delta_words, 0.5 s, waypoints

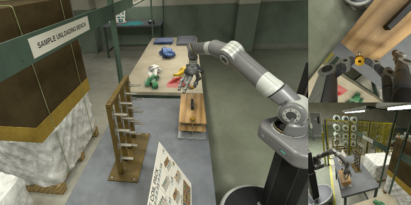R 244 701 1436, 0 100 0, -85 0 -53, 25, tips 0 -25 175, 30 99 175, 0 23 177, -30 95 176. Base. Camera 902, -3 50 87, 100 5 0

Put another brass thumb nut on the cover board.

R down 11 near 1 tipaway 0 close 14t500512496i500500500m500481493r500500500 B500500501
